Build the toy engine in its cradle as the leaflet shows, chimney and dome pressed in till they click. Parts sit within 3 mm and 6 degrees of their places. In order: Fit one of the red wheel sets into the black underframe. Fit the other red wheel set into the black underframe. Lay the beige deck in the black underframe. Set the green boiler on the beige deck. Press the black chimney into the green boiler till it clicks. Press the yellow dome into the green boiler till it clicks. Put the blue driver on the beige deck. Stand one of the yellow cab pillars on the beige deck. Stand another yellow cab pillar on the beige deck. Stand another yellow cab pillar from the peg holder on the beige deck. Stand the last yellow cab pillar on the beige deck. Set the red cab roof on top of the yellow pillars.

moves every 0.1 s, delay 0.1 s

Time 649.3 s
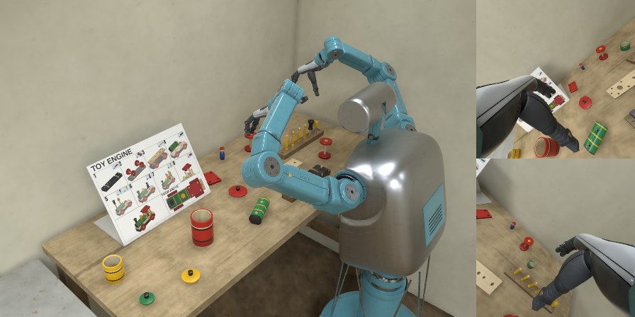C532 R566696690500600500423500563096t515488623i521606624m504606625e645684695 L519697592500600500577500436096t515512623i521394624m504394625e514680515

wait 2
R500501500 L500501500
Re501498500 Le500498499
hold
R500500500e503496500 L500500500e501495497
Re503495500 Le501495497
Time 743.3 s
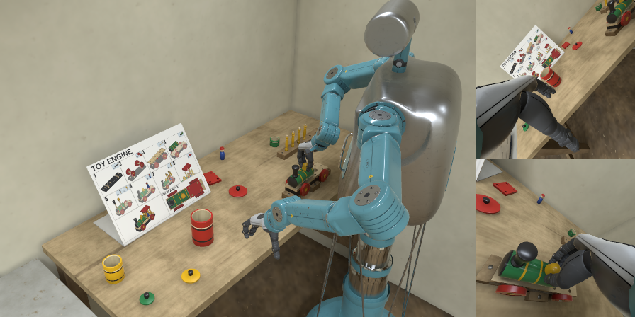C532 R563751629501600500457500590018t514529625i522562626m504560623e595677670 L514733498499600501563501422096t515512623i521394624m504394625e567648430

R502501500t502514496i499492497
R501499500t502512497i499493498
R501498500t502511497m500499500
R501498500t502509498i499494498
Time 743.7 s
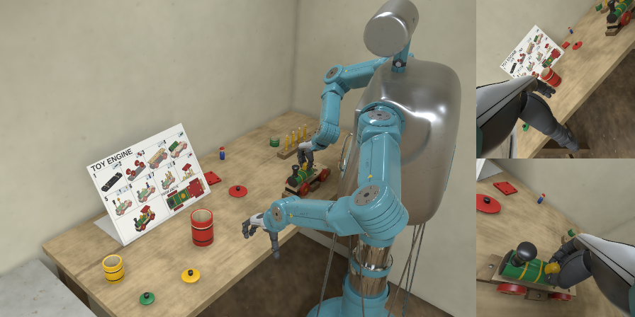C532 R563750629502600499457501590018t514529625i522564626m504561625e595677670 L514733498500600500563501422096t515512623i521394624m504394625e567649430

R500498500
Rt501508498
Rt500508498
hold
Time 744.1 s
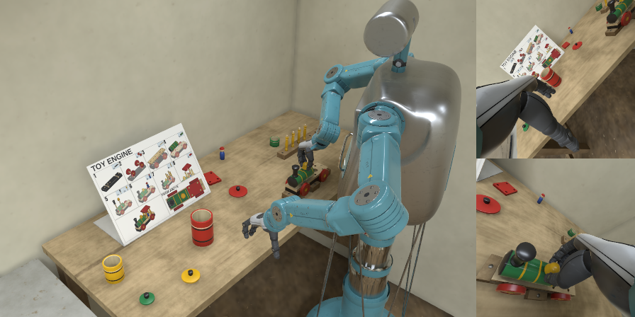C532 R563750629502600499457501590018t515529625i521564626m504561624e595677670 L514733498500600500563501422096t515512623i521394624m504394625e567648430

Rt500509498i500493498
hold
Rm500498499
Ri499493498
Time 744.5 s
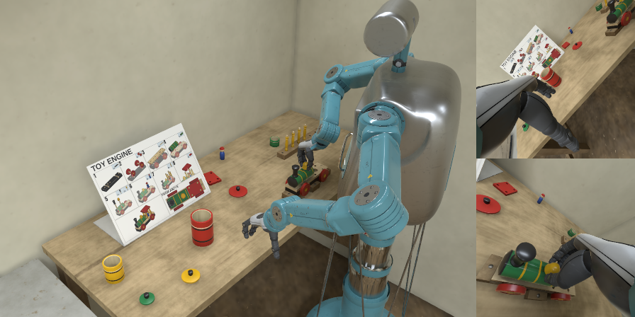C532 R563750629502600499457501590018t514529625i522564626m504561624e595677670 L514733498500600500563501422096t515512623i521394624m504394625e567648430

R500499500
R500492500t501510497
R500486500e498491503
R500485500
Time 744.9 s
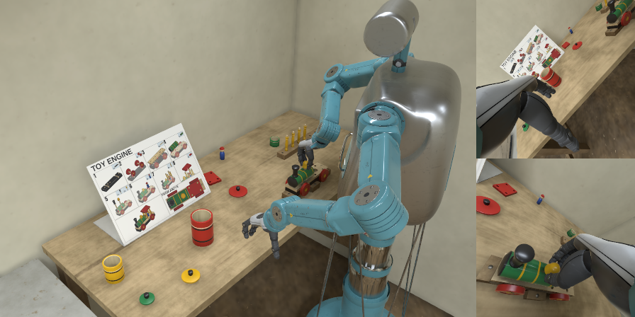C532 R563747629502600499457501590018t514529625i522564626m504561624e595675671 L514733498500600500563501422096t515512623i521394624m504394625e567648430

R500489500t501511497i499492498m501497499
R500500500t501513497i499491497
R500511500t501514497i499490497m501496499
R501516499
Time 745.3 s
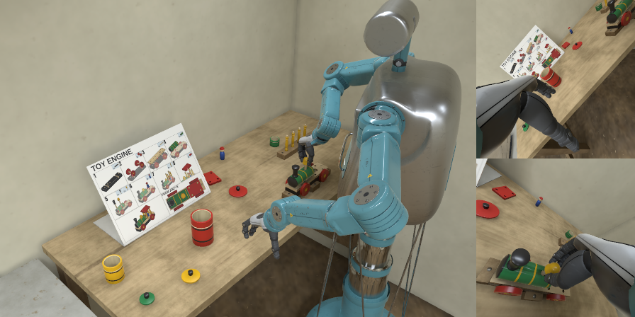C532 R563746629502600499457501590018t514529625i521563626m504561624e595675671 L514733498500600500563501422096t515512623i521394624m504394625e567648430

R500514500
R500509500t501512497i500492498
R500505500t501511497i500493498m500497499
Rt501510497
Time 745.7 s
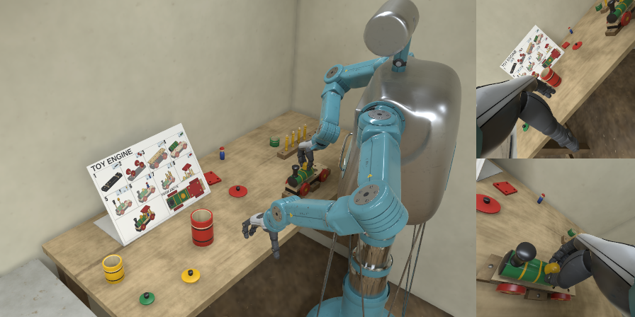C532 R563750629502600499457501590018t514529625i522563626m504561624e596677670 L514733498500600500563501422096t515512623i521394624m504394625e567648430

R500501500t501509498i499494499
Rm500498499
Ri499494498
hold
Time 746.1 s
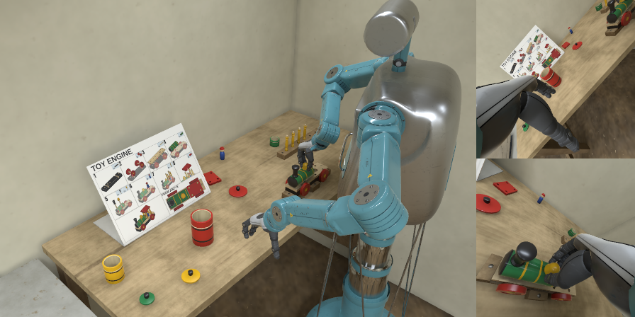C532 R563751628502600499457501590018t514529625i522563626m504561624e596677670 L514733498500600500563501422096t515512623i521394624m504394625e567648430

Rt500508498i499495498
Rt501509498i500494499
Rt501510497i500493498m500497499
Rt500508498i500495498m500498499
Rt500503500i499498500m500499500
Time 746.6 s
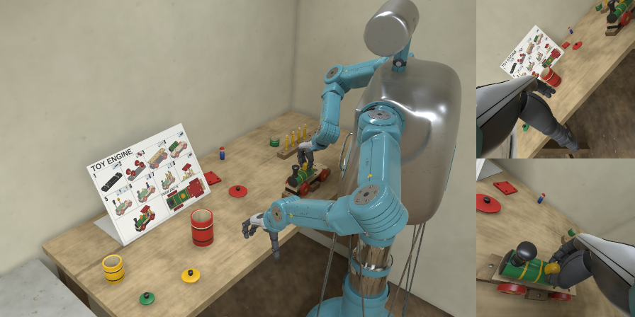C532 R563751629502600499457501590018t514529625i522563626m504561624e596677670 L514733498500600500563501422096t515512623i521394624m504394625e567648430

Rt500499500i499501500m500501500
Rt500499500i499501500m500502500
Rt500498500i500502500m500502500
Rt500498500i500503500m500503500
Rt500494500i500506500m500507501
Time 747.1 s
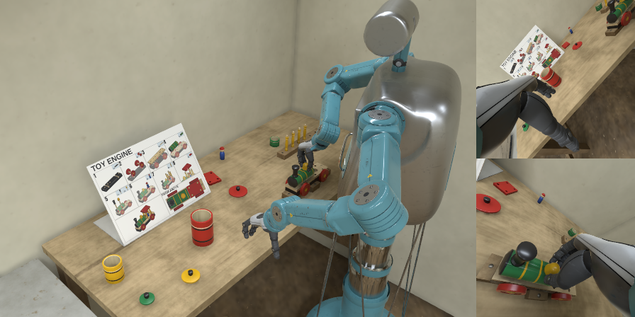C532 R563751629502600499457502590023t514527625i521566626m504563624e596677670 L514733498500600500563501422096t515512623i521394624m504394625e567648430

Rt501496499i500504499m500508501
Rt501499499i500501499m500509501
Rm500507502
Rt501501500m500505502
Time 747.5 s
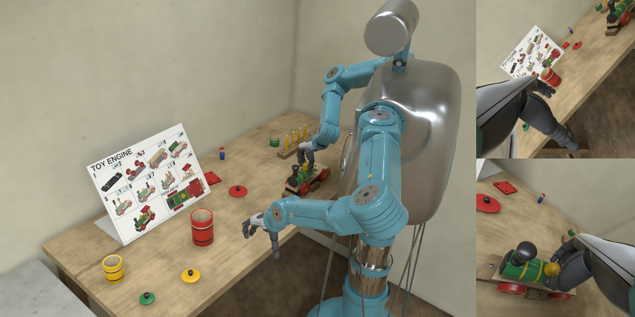C532 R563751628502600499457501590032t514523624i521570625m504569624e596677670 L514733498500600500563501422096t515512623i521394624m504394625e567648430

Rm500498500
Rm500496499
hold
R500499500m500498500
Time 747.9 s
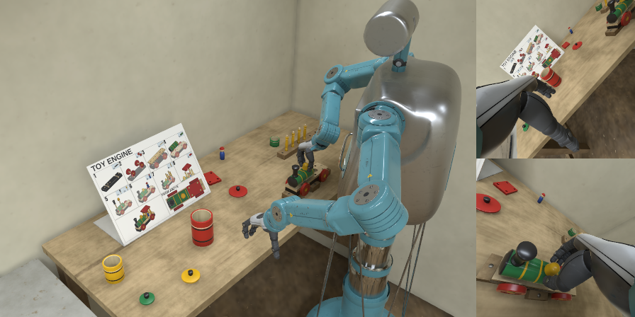C532 R563751629502600499457502590031t515524624i521569625m504571625e596677670 L514733498500600500563501422096t515512623i521394624m504394625e567648430

R500493500
R500486500e497492503
R500484500
R499487500
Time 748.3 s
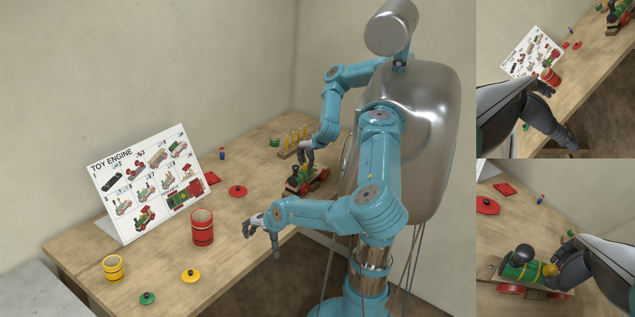C532 R563747629502600499457501590031t515524624i521569625m504569625e595675671 L514733498499600500563501422096t515512623i521394624m504394625e567648430

R499491499
R499495499
hold
R500499500
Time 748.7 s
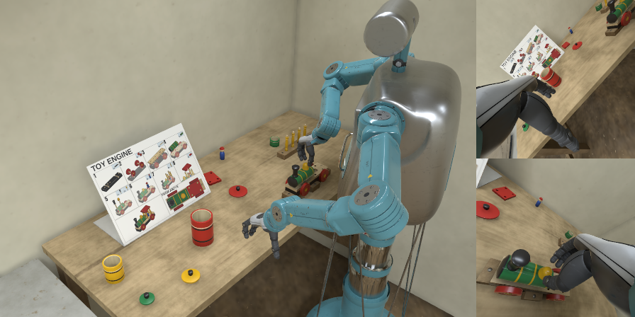C532 R563744628502600499457501590031t515524624i521569625m504569625e595674671 L514733498500600500563501422096t515512623i521394624m504394625e567648430

hold
hold
Rt500503500i500498500m500497500
Rt500505500i500496500m500495500
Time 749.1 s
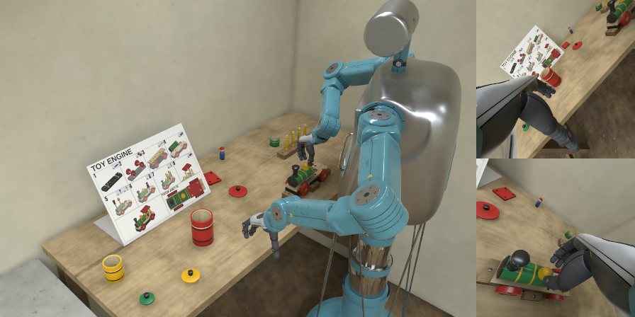C532 R563743628502600499457502590029t515525624i521569625m504569625e595674671 L514733498500600500563501422096t515512623i521394624m504394625e567648430

Rt500505500m500495500
Rt500505500i500496500m500495500
Rt500504500i500496500m500495500
Rt500504500i500496500m500495500
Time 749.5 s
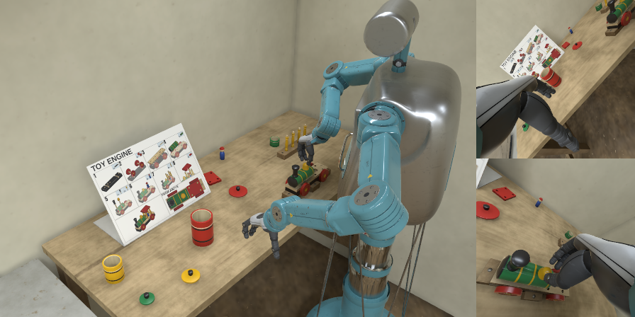C532 R563743628502600499457502590017t515531624i521564625m504562625e595674671 L514733498500600500563501422096t515512623i521394624m504394625e567648430

Rt500504500i500496500m500495500
Rt500505500i500496500m500495500
Rt500505500i500496500m500495500
Rt500505500i500496500m500495500
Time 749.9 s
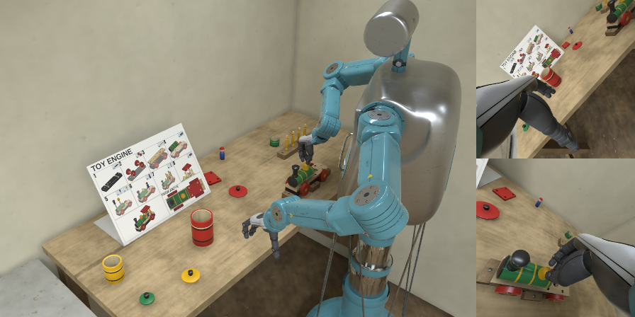C532 R563743628502600499457502590006t515536625i521559625m504556625e595674671 L514733498500600500563501422096t515512623i521394624m504394625e567648430

Rt500505500i500496500m500495500
Rt500505500i500495500
Rt500504500i500495500
Rt500502500
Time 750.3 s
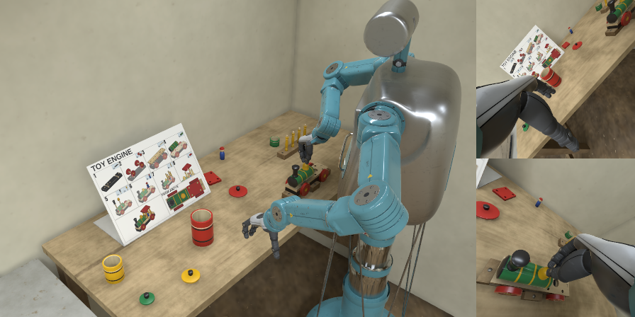C532 R563743628502600499457502590000t516541625i521554626m504551626e595674671 L514733498500600500563501422096t515512623i521394624m504394625e567648430

Rt500509497i499495498m500497499
Rt502520492i499489495m500493497
Rt502523490i499487494m501493496
Rt502513495i499492497m501497498
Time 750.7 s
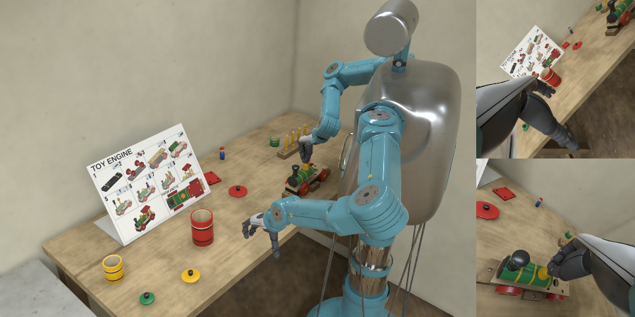C532 R563743628502600499457502590000t515545624i522552625m504548625e595674671 L514733498500600500563501422096t515512623i521394624m504394625e567648430

R500503500t501503499i499498499m500500499
R500505500t500500499i499500499m499501500
R500506500i500499499m499499500
R500508500t500504498i500496499m500498500
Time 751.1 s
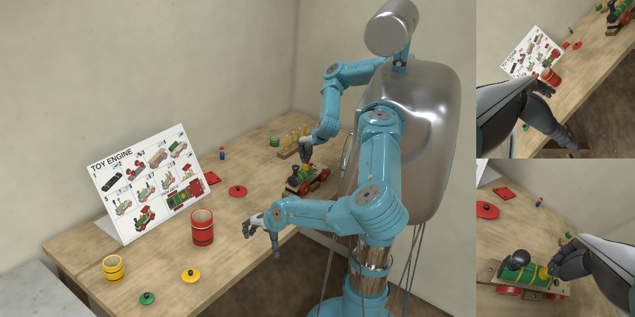C532 R563744628502600499457501590000t515544623i521554625m504549624e595674671 L514733498499600501563501422096t515512623i521394624m504394625e567648430

R500510500
R501511500t501505499
R501512500
R501513500m501498500
